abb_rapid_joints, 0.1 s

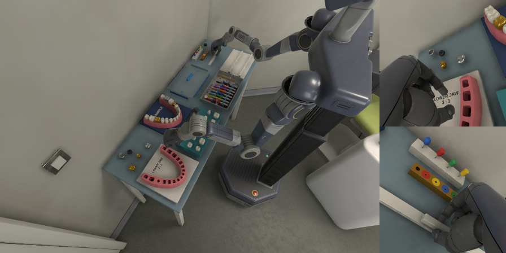R joints 29 48 13 32 18 -52 -49, 622 -469 22, 0 0 -100, 100 2 0, 2, tips 15 34 124, 16 60 126, 6 43 74, -10 40 66, -21 39 59. L joints 45 24 -13 101 15 -88 -12, 475 415 174, 0 0 -100, -97 -26 0, 8, tips 15 -31 124, 15 -63 125, 6 -44 75, -10 -40 66, -21 -39 60. Torso joints 710. Base. Camera 201 781 1025, 25 -48 -84, -89 -46 0
T_ROB_R: MoveAbsJ [28.9,48.1,13.3,32.0,17.5,-51.7,-48.9], vmax, fine, tool0;
T_ROB_R: g_MoveTo 2.1;
T_ROB_R: Set_thumb [15.0,34.4,124.3];
T_ROB_R: Set_index [15.7,59.6,125.5];
T_ROB_R: Set_middle [6.1,43.5,74.1];
T_ROB_R: Set_ring [-10.1,40.1,65.9];
T_ROB_R: Set_little [-21.0,38.9,59.2];
T_ROB_L: MoveAbsJ [45.0,23.8,-13.3,100.9,14.9,-87.8,-11.8], vmax, fine, tool0;
T_ROB_L: g_MoveTo 7.8;
T_ROB_L: Set_thumb [14.9,-30.6,124.1];
T_ROB_L: Set_index [15.4,-63.0,125.3];
T_ROB_L: Set_middle [6.4,-43.9,74.8];
T_ROB_L: Set_ring [-10.0,-39.9,66.0];
T_ROB_L: Set_little [-21.5,-39.0,59.7];
Set_torso [710.3];
Set_base [0.0,0.0,0.0];

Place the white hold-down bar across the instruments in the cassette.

T_ROB_R: MoveAbsJ [28.6,47.5,13.0,35.3,17.0,-54.2,-47.5], vmax, fine, tool0;
T_ROB_R: g_MoveTo 0.0;
T_ROB_R: Set_thumb [16.0,42.4,122.1];
T_ROB_R: Set_index [16.7,53.8,123.5];
T_ROB_R: Set_middle [6.1,43.4,71.0];
T_ROB_R: Set_ring [-10.1,40.1,62.8];
T_ROB_R: Set_little [-21.0,38.9,56.2];
T_ROB_L: g_MoveTo 8.2;
T_ROB_L: Set_thumb [14.8,-30.1,124.8];
T_ROB_L: Set_index [14.8,-63.5,125.5];
T_ROB_L: Set_middle [6.3,-43.8,74.8];
T_ROB_L: Set_little [-21.2,-39.1,59.8];
Set_base [0.1,0.1,0.0];
